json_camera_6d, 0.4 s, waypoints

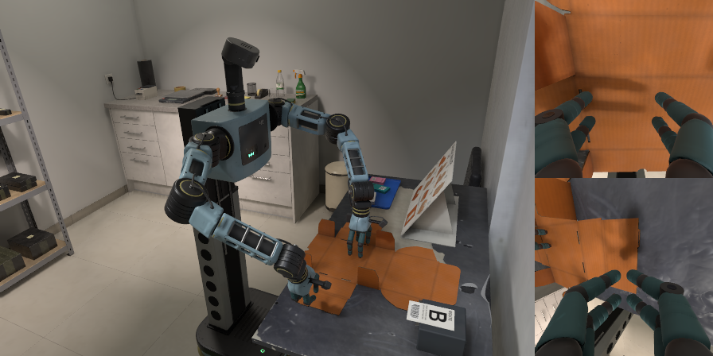R 123 338 1149, 30 58 76, -38 80 -46, 6, tips 19 -11 131, 19 11 131, -19 11 131, -19 -11 132. L 331 245 1394, 5 91 40, -48 38 -79, 78, tips 19 47 131, 19 -48 131, -19 -47 131, -19 47 131. Base. Camera 856, -7 -91 -41
{"right": {"position": [0.123, 0.338, 1.149], "rotation": [0.874, 0.152, -0.461, -0.381, 0.802, -0.460], "gripper": 0.006, "thumb": [0.019, -0.011, 0.131], "index": [0.019, 0.011, 0.131], "middle": [-0.019, 0.011, 0.131], "ring": [-0.019, -0.011, 0.132]}, "left": {"position": [0.331, 0.245, 1.394], "rotation": [0.876, 0.153, -0.458, -0.480, 0.378, -0.792], "gripper": 0.078, "thumb": [0.019, 0.047, 0.131], "index": [0.019, -0.048, 0.131], "middle": [-0.019, -0.047, 0.131], "ring": [-0.019, 0.047, 0.131]}, "base": [0.000, 0.000, 0.000]}

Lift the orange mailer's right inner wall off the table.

{"right": {"position": [0.121, 0.347, 1.148], "rotation": [0.874, 0.141, -0.465, -0.376, 0.802, -0.463], "gripper": 0.006, "thumb": [0.019, -0.011, 0.131], "index": [0.019, 0.011, 0.132], "middle": [-0.019, 0.012, 0.131], "ring": [-0.019, -0.011, 0.132]}, "left": {"position": [0.335, 0.252, 1.397], "rotation": [0.875, 0.142, -0.462, -0.478, 0.395, -0.784], "gripper": 0.079, "thumb": [0.019, 0.047, 0.131], "index": [0.019, -0.048, 0.131], "middle": [-0.019, -0.048, 0.131], "ring": [-0.019, 0.047, 0.132]}, "base": [0.000, 0.000, 0.000]}
